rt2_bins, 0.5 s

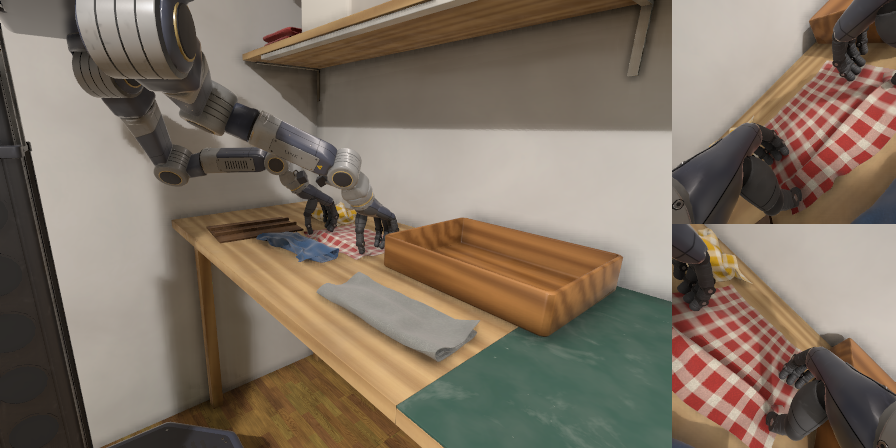R 574 -71 776, 2 1 -100, 99 17 2, 49, tips 15 12 124, 21 76 125, 4 75 125, -13 76 122, -27 78 109. L 554 129 776, 2 -1 -100, -99 17 -3, 48, tips 15 -12 124, 21 -75 125, 4 -75 125, -13 -76 122, -28 -78 110. Base. Camera 0 -721 1070, 56 78 -27, 82 -58 1

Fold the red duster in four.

0 127 128 129 128 129 129 83 128 123 128 128 134 128 128 134 128 128 135 128 128 132 128 127 128 128 128 128 128 89 128 133 127 128 122 128 128 122 128 128 121 128 129 122 128 128 128 128
